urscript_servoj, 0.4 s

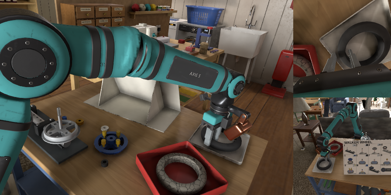R joints -4 22 87 0 71 83, 858 49 31, -1 0 -100, 98 18 -1, 38. Camera 337 -352 488, 45 77 -45, 88 -47 7
servoj([-0.0613, 0.3810, 1.5218, 0.0003, 1.2400, 1.4531])
rq_move(167)

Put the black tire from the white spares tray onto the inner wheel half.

servoj([-0.0613, 0.3819, 1.5223, 0.0002, 1.2393, 1.4619])
rq_move(255)
